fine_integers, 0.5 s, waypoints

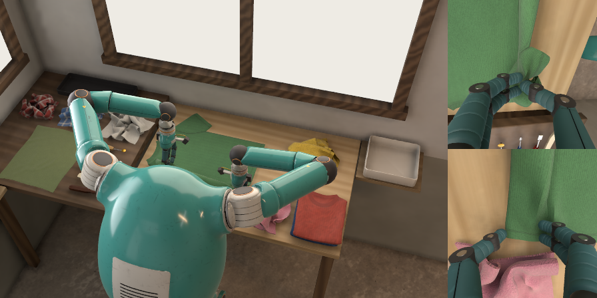R 356 -135 778, 1 1 -100, 100 0 1, 48, tips 0 -33 145, 12 32 146, -12 33 146. L 381 158 848, -18 1 -98, -98 -7 18, 0, tips 0 5 142, 12 -7 145, -12 -8 145. Base. Camera -800 -470 2407, 63 21 -75, 30 -95 -2
35566,-13483,77768,22196,22219,233,4779,0,-3257,14508,1151,3158,14624,-1152,3305,14627,38112,15805,84794,22000,-20618,-2047,0,0,504,14195,1152,-747,14451,-1152,-772,14483,0,0,0

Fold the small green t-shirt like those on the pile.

35193,-13551,78272,21519,22907,162,2436,0,-2111,14343,1152,2154,14488,-1152,2294,14475,38123,15803,84806,22004,-20617,-2044,0,0,-965,13373,1152,521,13837,-1152,516,13871,2,-17,0
